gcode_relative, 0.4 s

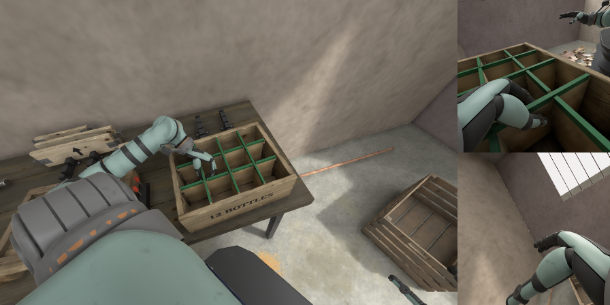R 343 -190 949, 71 70 -12, 70 -66 27, 81, tips 13 -10 103, 18 89 104, 3 90 105. L 266 329 871, -43 -42 -80, -76 65 7, 2, tips 13 -26 106, 17 -41 100, 4 -40 97. Base. Head 40 46. Camera 113 53 1369, 44 45 -78, 64 -76 -8

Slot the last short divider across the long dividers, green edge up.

T2 G91 G1 X0.0 Y0.0 Z0.0 A0.0 B0.0 C0.0 S7.4
T2 M100 (thumb) 0.8 4.5 -0.8
T2 M100 (index) 0.0 -5.7 0.5
T2 M100 (middle) -0.1 -4.7 0.0
